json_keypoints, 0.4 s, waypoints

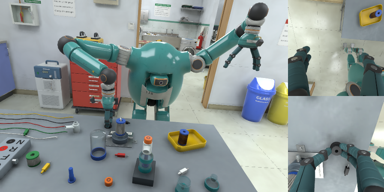R 446 -262 24, 1 0 -100, -100 -7 -1, 20, tips 0 -19 147, 12 17 148, -12 19 147. L 376 357 337, 0 0 -100, 0 -100 0, 126, tips 0 75 145, 12 -74 147, -12 -74 147. Base. Camera 1200 -143 500, -92 5 -39, 2 100 8
{"right": {"points": [444.8, -261.4, 144.4, 465.3, -260.3, 24.5, 425.9, -263.2, 24.3], "thumb": [0.0, -18.9, 146.5], "index": [11.5, 16.8, 147.7], "middle": [-11.5, 18.6, 147.5]}, "left": {"points": [375.7, 356.8, 457.1, 375.9, 283.7, 337.1, 375.7, 429.8, 337.0], "thumb": [0.0, 75.1, 145.4], "index": [11.5, -74.1, 146.5], "middle": [-11.5, -74.1, 146.5]}, "base": [0.0, 0.0, 0.000]}

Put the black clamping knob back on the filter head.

{"right": {"points": [445.1, -260.9, 163.5, 456.7, -260.3, 43.6, 436.1, -261.9, 43.4], "thumb": [0.0, 19.5, 121.0], "index": [11.5, -13.9, 130.4], "middle": [-11.5, -12.8, 130.6]}, "left": {"points": [375.7, 356.8, 457.0, 375.9, 283.7, 337.1, 375.7, 429.8, 336.9]}, "base": [-0.3, 0.1, 0.000]}
